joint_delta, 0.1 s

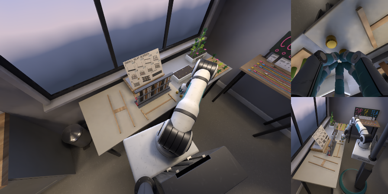R joints 54 70 76 29 30 -89, 478 -476 74, 26 5 -96, 95 17 26, 9, tips 0 -13 147, 11 -4 146, 7 10 147, -7 10 147, -11 -4 147. Torso joints 861. Base. Camera 7 154 1015, 50 -22 -83, -41 -91 0

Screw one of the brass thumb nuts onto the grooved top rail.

R502515487508498491497t500502499i500500500m499498500r501499499l500500500 B500500500
